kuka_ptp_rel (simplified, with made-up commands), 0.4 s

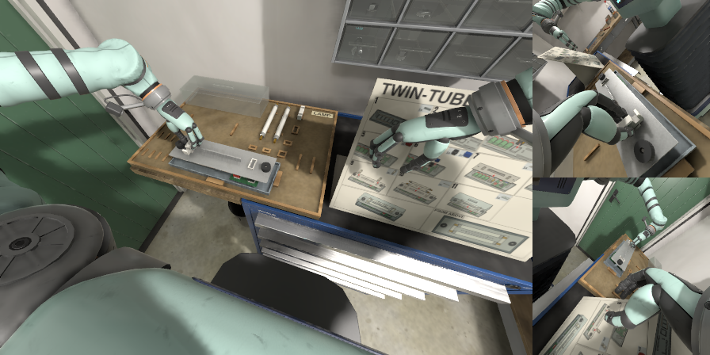R joints 111 82 -90 126 144 -57 -13, 358 -125 1145, 0 0 -100, 10 100 0, 32, tips 12 17 104, 20 62 105, 5 62 105. L joints 74 101 -75 110 158 -80 -54, 368 338 1051, -2 5 -100, 4 100 5, 8, tips 13 -29 104, 19 -50 105, 5 -49 105. Torso joints 287. Base. Head 18 52. Camera 104 23 1403, 52 19 -83, 31 -95 -3

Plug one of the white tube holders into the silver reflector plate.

R: PTP_REL {A1 -0.05, A2 -0.21, A3 -0.01, A4 -0.30, A5 0.09, A6 -0.08, A7 -0.08}
R: GRIP(32.7)
L: PTP_REL {A1 -0.82, A2 -0.57, A3 -0.25, A4 -0.27, A5 -0.72, A6 0.99, A7 -0.85}
L: GRIP(0.0)
